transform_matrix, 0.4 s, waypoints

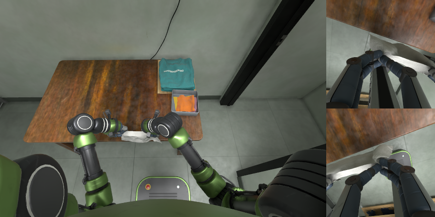R 367 60 289, 15 7 -99, -23 -97 -10, 0, tips 0 -7 146, 12 6 147, -12 4 147. L 367 217 290, 15 -7 -99, 23 -97 10, 0, tips 0 7 145, 12 -5 147, -12 -4 147. Base. Head 0 60. Camera 98 1 1005, 50 0 -87, 0 -100 0
right matrix: 0.961 -0.235 0.149 0.367 -0.247 -0.967 0.067 0.060 0.128 -0.101 -0.987 0.289; gripper: 0.000; thumb: 0.000 -0.007 0.146; index: 0.012 0.006 0.147; middle: -0.012 0.004 0.147
left matrix: 0.961 0.233 0.148 0.367 0.245 -0.967 -0.069 0.217 0.127 0.102 -0.987 0.290; gripper: 0.000; thumb: 0.000 0.007 0.145; index: 0.012 -0.005 0.147; middle: -0.012 -0.004 0.147
base: 0.000 0.000 0.000
head: -0.001 1.049

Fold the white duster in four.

right matrix: 0.969 -0.233 0.083 0.363 -0.239 -0.968 0.074 0.060 0.064 -0.092 -0.994 0.258; thumb: 0.000 0.006 0.140; index: 0.012 -0.004 0.143; middle: -0.012 -0.005 0.143
left matrix: 0.969 0.230 0.090 0.363 0.237 -0.968 -0.077 0.216 0.070 0.096 -0.993 0.258; thumb: 0.000 -0.005 0.140; index: 0.012 0.004 0.143; middle: -0.012 0.006 0.142
head: 0.002 1.049
